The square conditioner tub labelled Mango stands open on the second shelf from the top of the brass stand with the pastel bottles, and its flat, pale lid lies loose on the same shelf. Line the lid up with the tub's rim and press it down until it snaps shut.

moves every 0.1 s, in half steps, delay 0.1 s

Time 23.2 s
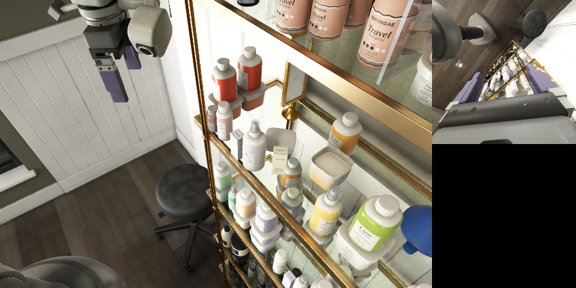C548 R453591372500600500507500600094e425510295

hold
R500504500
R500512500e500514500
R500528500e500528500
R500544500e500544500
R498558499e500552500
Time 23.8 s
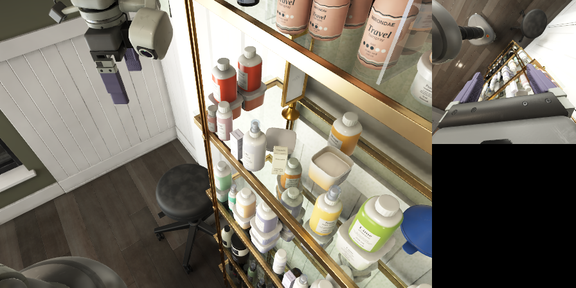C548 R453594372500600500507500600094e426514295

R498566499e501556503
R500564500e502556501
R500558500e500556500
R500556500e500556500
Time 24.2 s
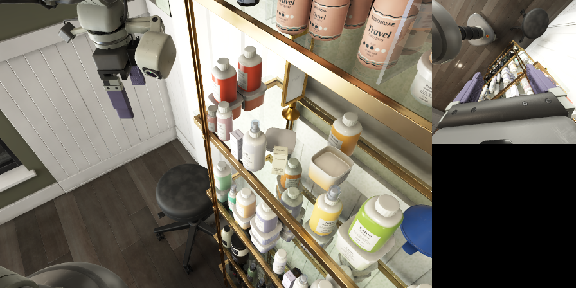C548 R453604372500600500507500600094e426522296

R501556498e498556499
R500556500e500556500
R500554500e500556500
R500552500e500556500
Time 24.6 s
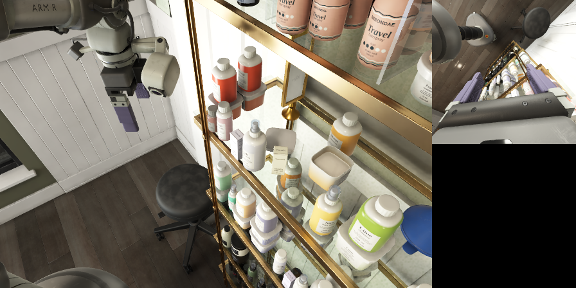C548 R453613372500600500507500600094e426531296

R500554500e500556500
R500552500e500556500
R500554500e500556500
R500552500e499556497
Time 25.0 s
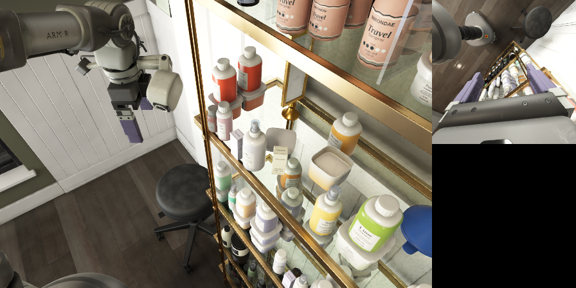C548 R453622372500600500507500600094e426540296

R498544499e499556497
R498530499e497544496
hold
hold
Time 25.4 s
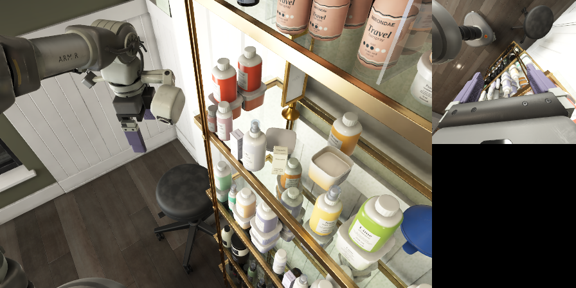C548 R453628372500600500507500600094e425548295

hold
hold
R517500497500500496500
R538498494500498491500
R576496491497498483500
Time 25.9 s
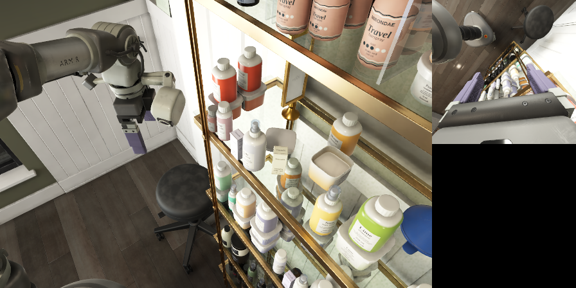C548 R454628372501600500507500600094e425548295

R607494486496496476500
R633492483497496470500
R645490482496496467500
R652488481497496465500
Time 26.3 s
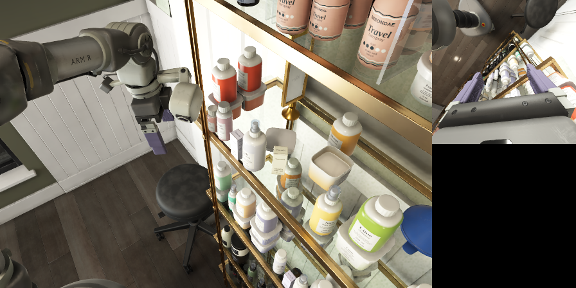C548 R470628370513599499505501600094e428549297

R656490483497496465500
R656490486497496465500
R656492488497496465500
R656494490497496465500
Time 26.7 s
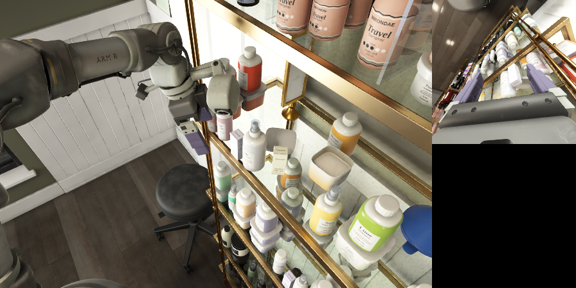C548 R495626367531595497503502600094e433550300

R655498494496496467500
R655502498497496470500
R652506504498498472500
R645514513499500479500
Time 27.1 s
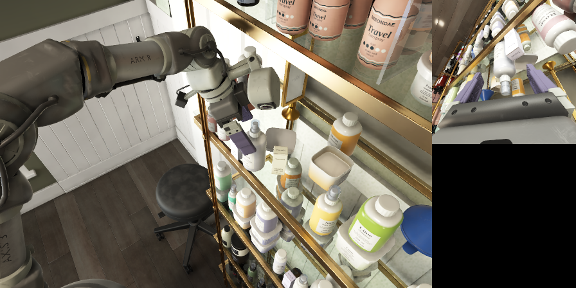C548 R519626366546589495501505600094e440554307

R635524524502504487500
R614536541504508502500
R591544551506514514500
R557542557509518527500
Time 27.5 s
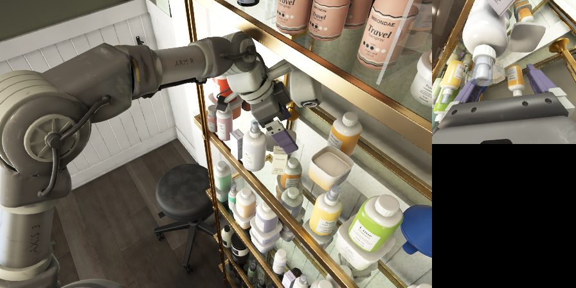C548 R539630369550586494504504600094e452563316

R525536557509520536500
R496528549511520541500
R478524540511518541500
R467524531510518538500
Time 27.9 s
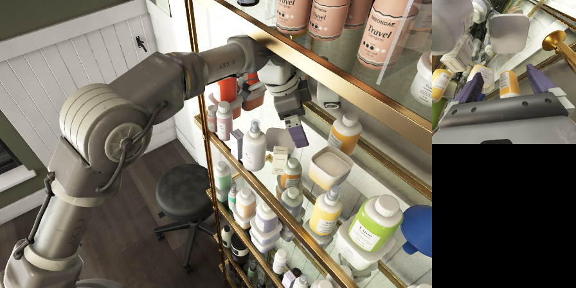C548 R544635378532594494514501599094e465576324

R463526522509518536500
R461530516508516533500
R463534513507514530500
R471536508506510523500
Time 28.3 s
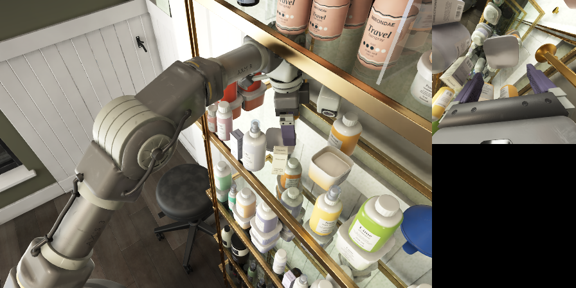C548 R538640382513599497524500597094e470582325

R479532505504506515500
R487524503502504510500
hold
hold
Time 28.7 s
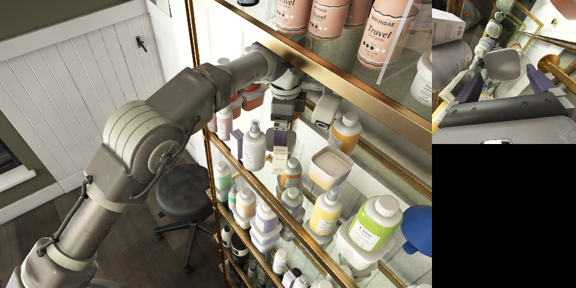C548 R535645383504600499527500596094e471583325

hold
hold
R498508499
R499516497500498500500
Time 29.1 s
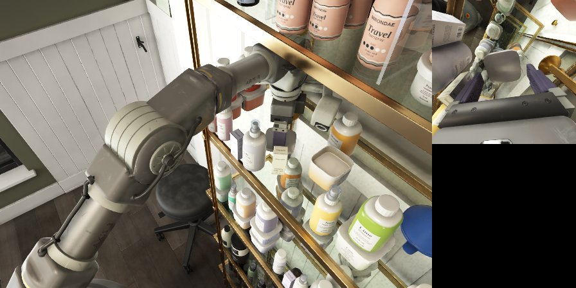C548 R535645383503600499528500596094e472583325

R499526497
R499528497
R500526500
R500520500
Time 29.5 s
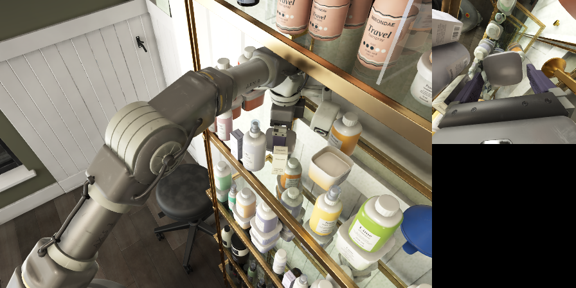C548 R535649383503600499527500596094e472584325

R500514500
hold
hold
R498498499501500498477
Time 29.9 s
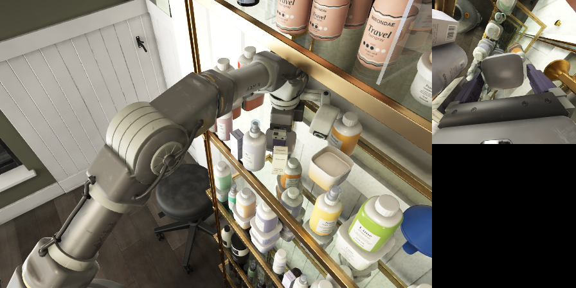C548 R535651383503600499527500596094e472584325

hold
hold
R500500500500500500500
R500500500
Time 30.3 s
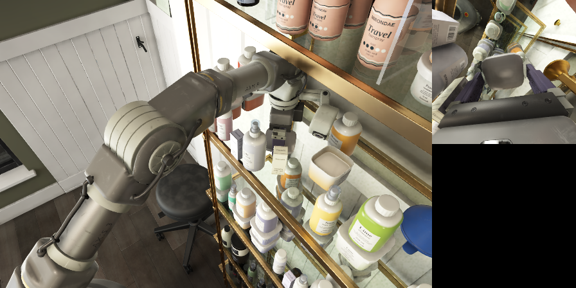C548 R535651383504600499527500596079e471583325

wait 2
R500494500
R500488500
R500480500
R498474499
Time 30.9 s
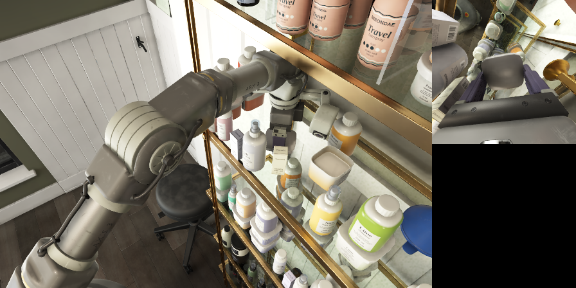C548 R535650383504600499527500596079e472583325

R498478499
hold
hold
hold
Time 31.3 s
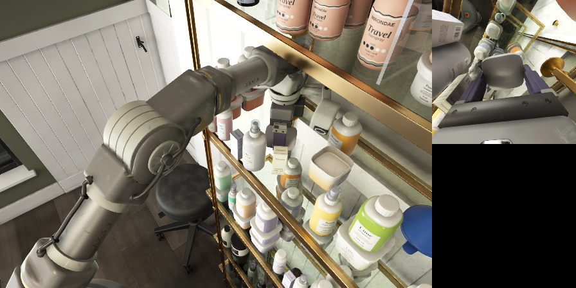C548 R535647383504600499527500596079e471583325

hold
R504484497500498500500
R509468495500494500500
R521454490500482500500
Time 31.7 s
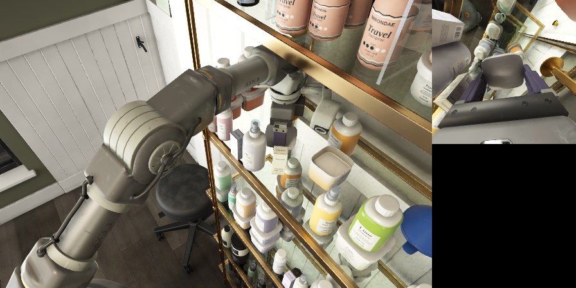C548 R535645383504600499526500597079e472583325

R531448482500472500500
R543452477500462500500
R548460470500456500500
R549468464499454502500
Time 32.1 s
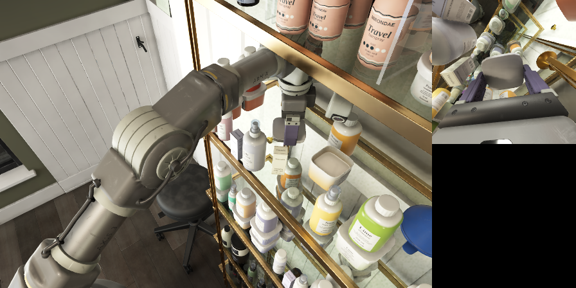C548 R541638379504600500508500600079e476586324

R544474460499452502500
R537480451499452502500
R530484443502452501500
R527490435502454501500
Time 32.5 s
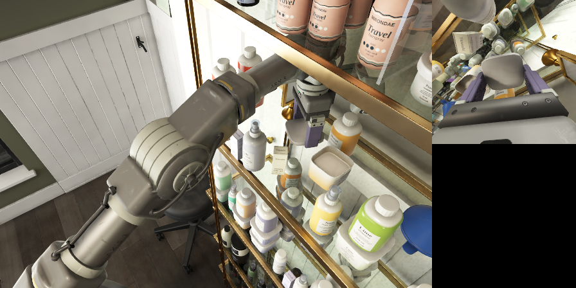C548 R547634372503600500481500598079e480589320

R527494431502454501500
R531498433500456500500
R534500436500458500500
R534500445501462498500
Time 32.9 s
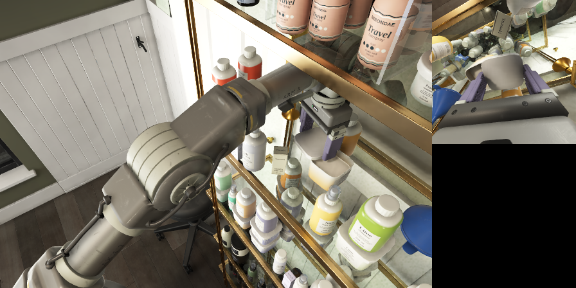C548 R552634362502600501458500591079e482584313

R534500454502468496500
R528500467502476496500
R520500477501482498500
R512500486
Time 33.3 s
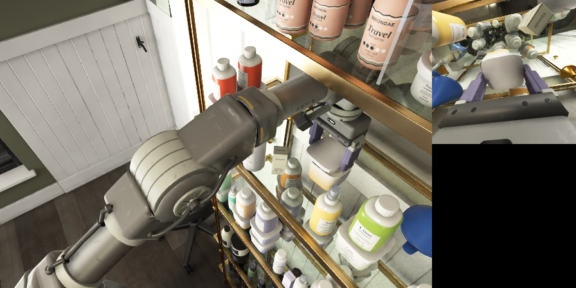C548 R557634355503600503444500583079e484584309

R506500492
hold
hold
hold
R502502496501498498500
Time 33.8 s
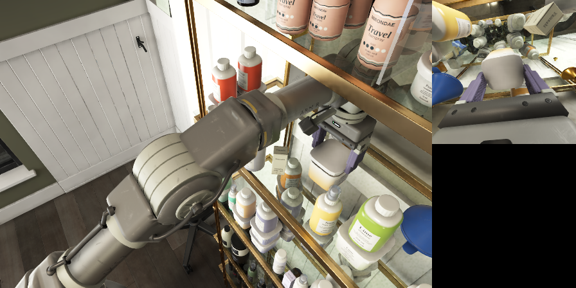C548 R558634354503600503442500582079e484584309

R504506493501496498500
R504508493
R503510495
R501510498
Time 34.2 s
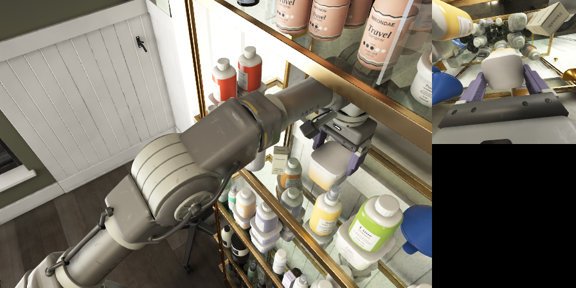C548 R558635354504600503441500581079e484584308

R500512500
R498512499
R500512500
R500514500
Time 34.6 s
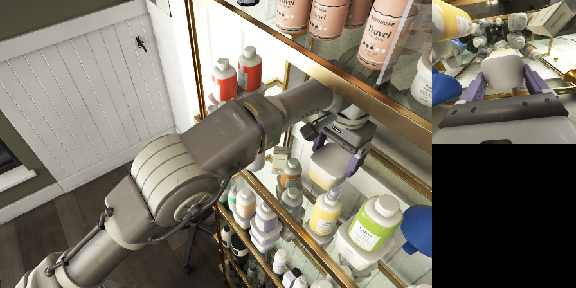C548 R558636354503600504441499581079e484584308

hold
hold
hold
R504504497
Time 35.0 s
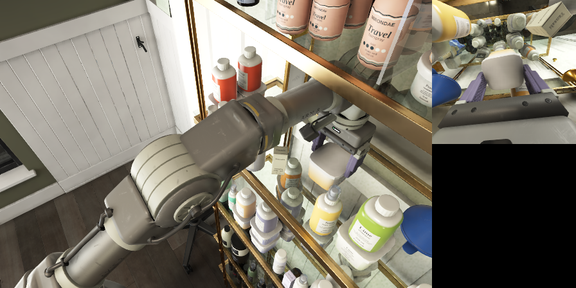C548 R558637354503600504441498581079e484584308

R503496499
hold
R499498502
R497506501
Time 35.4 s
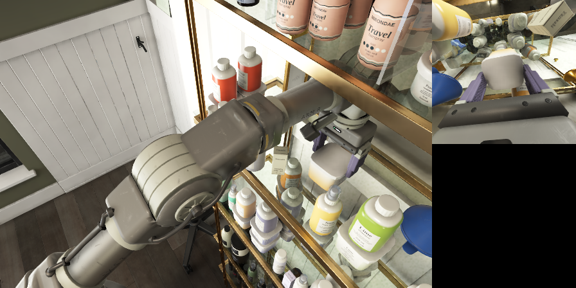C548 R558636354504600503441500581079e484584308

R497512501
R500512500
hold
hold
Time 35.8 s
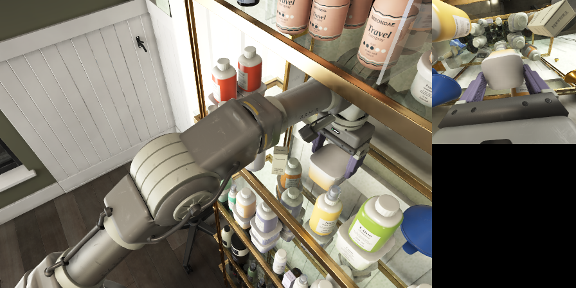C548 R558638354504600503441500581079e484583308

R500508500
R502512501
R502518501
R502522501
R502526501
R504530502
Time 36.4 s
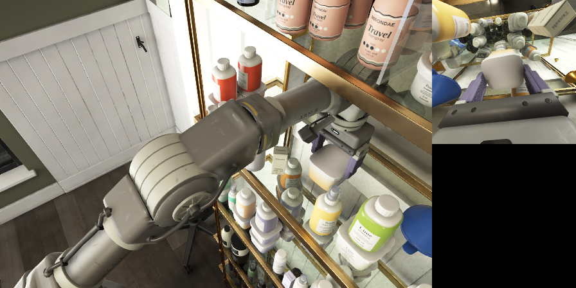C548 R558638354504600503441500581079e484584308

R504534502
R504538502
R504540502
hold
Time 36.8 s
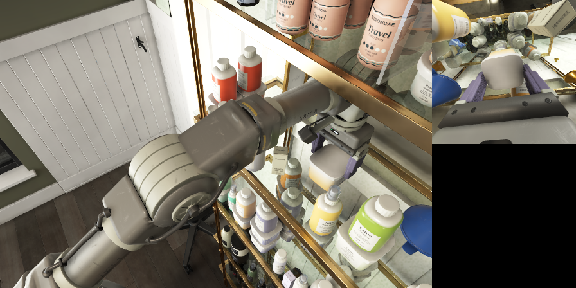C548 R558638354504600504441500581079e484584308

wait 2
R502530501
R502520501
R500510500
R500502500
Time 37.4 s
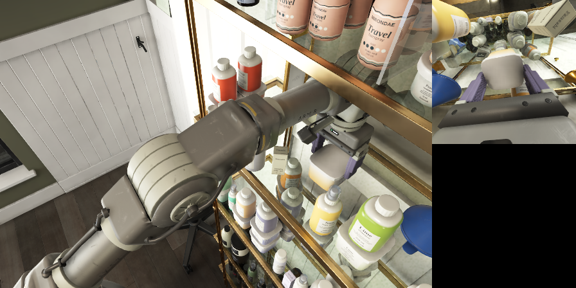C548 R558638354505600504441500581079e484583308

R498496499
R498494499
R498494499
hold
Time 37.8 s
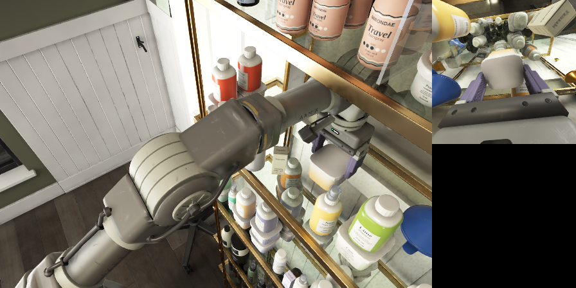C548 R558638354504600503441500581079e484583308

hold
hold
R498500499
R498502499500500500510
hold
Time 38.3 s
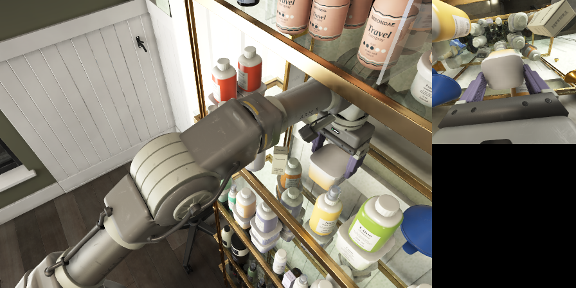C548 R558638354504600503441500581079e484583308

hold
R500500500
hold
R500494500
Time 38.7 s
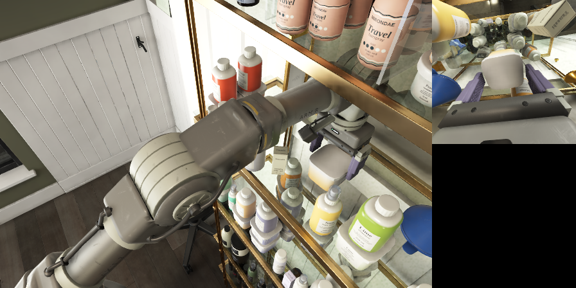C548 R558638354504600503441500581089e484583308

R500484500
R507476504504500497500
R517472506510502494500
R529482510519504485500
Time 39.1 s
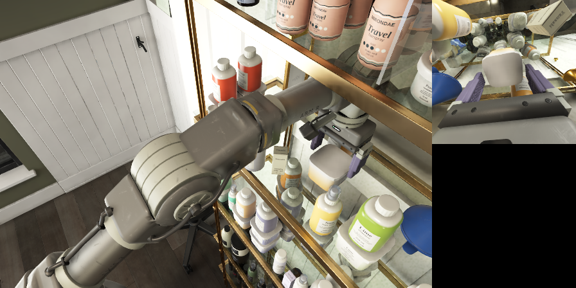C548 R559635354505600504441499581089e484584308

R533492510527506477500
R522498504529506472500
R504498497528506469500
R475492488525508468500
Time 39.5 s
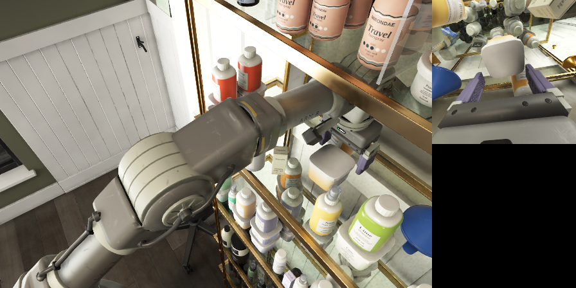C548 R563634355518597518443495582089e480575302

R446484478523512467500
R415470469519514467500
R394458466515514470500
R383454462509514473500
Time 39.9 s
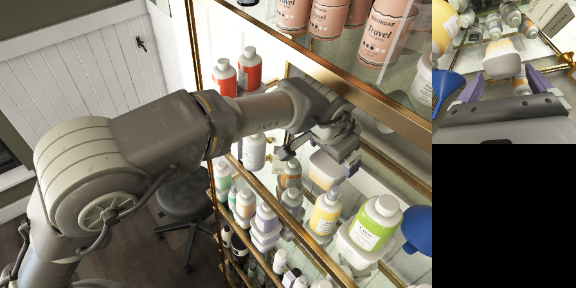C548 R553630352537589527448496585089e461558293

R384458459506514478500
R400468455503512484500
R416476454502510487500
R437486460500508491500
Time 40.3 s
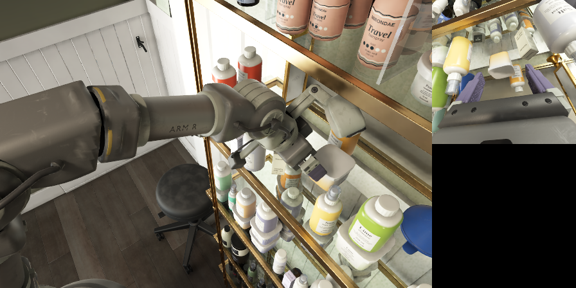C548 R536624345549583527454499589089e440549286

R457492470
R476496481499504497500
R489498490
hold
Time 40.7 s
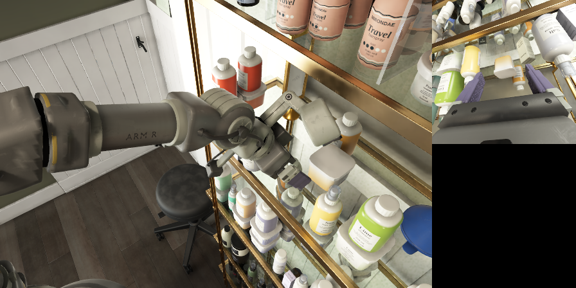C548 R530623341552582525456500590089e433547283

hold
hold
hold
hold
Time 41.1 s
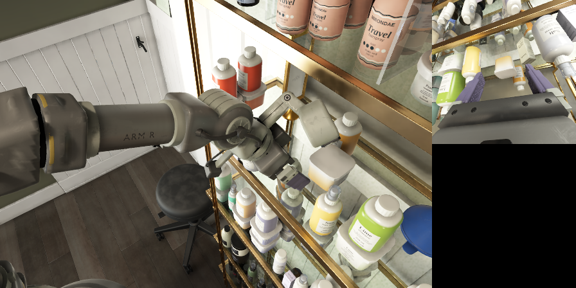C548 R530623341552582525456500590089e433547283

hold
hold
hold
hold
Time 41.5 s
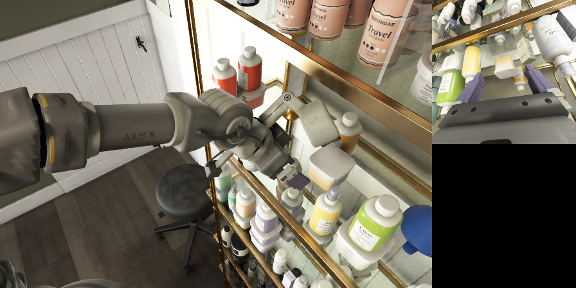C548 R530623341552582525456500590089e433547283

done
